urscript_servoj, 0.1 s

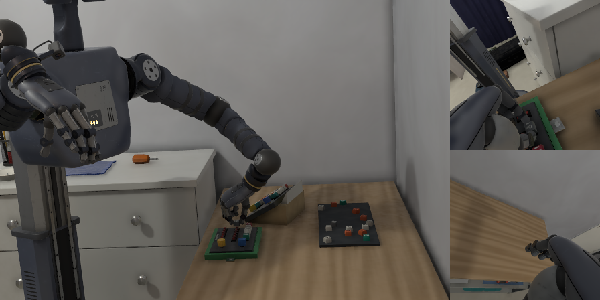R joints 36 100 -15 117 -88 72 -155, 436 -428 442, 0 0 -100, 100 0 0, 96, tips 15 -12 123, 21 106 124, 4 106 125, -13 107 122, -28 104 102. L joints 18 64 -48 103 83 -102 -117, 260 380 50, -11 23 -97, 90 45 0, 5, tips 15 -33 125, 15 -61 126, 6 -44 69, -10 -41 62, -21 -40 56. Torso joints 793. Base. Camera 1296 -1282 675, -53 83 -21, 85 52 -7
servoj([0.6333, 1.7501, -0.2547, 2.0411, -1.5272, 1.2529, -2.7000]) # right
rq_move(0) # right
set_thumb([0.015, -0.012, 0.123]) # right
set_index([0.021, 0.106, 0.124]) # right
set_middle([0.004, 0.106, 0.125]) # right
set_ring([-0.013, 0.107, 0.122]) # right
set_little([-0.028, 0.104, 0.102]) # right
servoj([0.3069, 1.1118, -0.8343, 1.7998, 1.4437, -1.7765, -2.0345]) # left
rq_move(243) # left
set_thumb([0.015, -0.033, 0.125]) # left
set_index([0.015, -0.061, 0.126]) # left
set_middle([0.006, -0.044, 0.069]) # left
set_ring([-0.010, -0.041, 0.062]) # left
set_little([-0.021, -0.040, 0.056]) # left
set_torso([0.793])
set_base([0.000, 0.000, 0.0000])

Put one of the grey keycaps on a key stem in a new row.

servoj([0.6352, 1.7521, -0.2575, 2.0414, -1.5259, 1.2512, -2.7006]) # right
servoj([0.3032, 1.1026, -0.8392, 1.7853, 1.4336, -1.7674, -2.0400]) # left
rq_move(255) # left
set_thumb([0.015, -0.037, 0.124]) # left
set_index([0.015, -0.057, 0.125]) # left
set_middle([0.006, -0.044, 0.070]) # left
set_base([0.000, 0.000, -0.0001])
